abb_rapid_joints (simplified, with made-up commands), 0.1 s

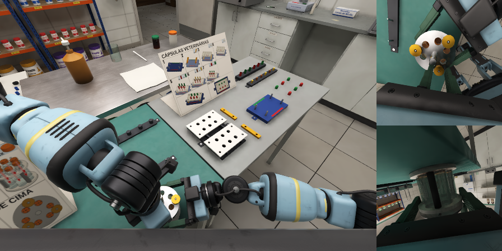R joints 53 35 -83 113 -73 23 -66, 272 72 61, -13 96 -25, -99 -14 0, 93. L joints 103 26 -107 140 -103 79 -114, 235 87 102, 0 -1 -100, -75 -66 0, 29. Torso joints 497. Base. Head 0 47. Camera 120 0 561, 68 0 -73, 0 -100 0
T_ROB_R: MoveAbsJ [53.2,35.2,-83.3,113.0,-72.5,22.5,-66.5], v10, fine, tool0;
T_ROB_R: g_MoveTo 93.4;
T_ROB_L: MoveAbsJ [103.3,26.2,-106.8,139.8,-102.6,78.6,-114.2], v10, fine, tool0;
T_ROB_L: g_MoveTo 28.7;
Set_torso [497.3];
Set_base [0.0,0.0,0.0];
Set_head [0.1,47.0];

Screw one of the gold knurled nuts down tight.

T_ROB_R: MoveAbsJ [53.1,35.2,-83.2,112.9,-72.5,22.5,-66.6], v10, fine, tool0;
T_ROB_R: g_MoveTo 83.7;
T_ROB_L: MoveAbsJ [100.6,27.0,-104.4,139.7,-103.1,81.2,-87.4], v150, fine, tool0;
